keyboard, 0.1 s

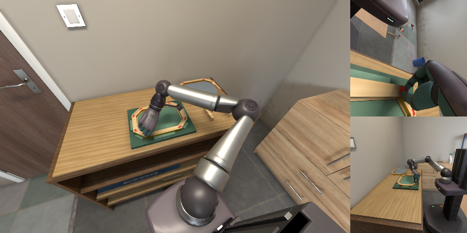R -140 535 387, -41 91 4, -17 -4 -99, 0, tips 15 38 124, 16 55 125, 7 45 63, -10 42 56, -22 42 51. Base. Camera 602, 0 73 68, 100 0 0

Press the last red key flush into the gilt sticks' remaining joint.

-
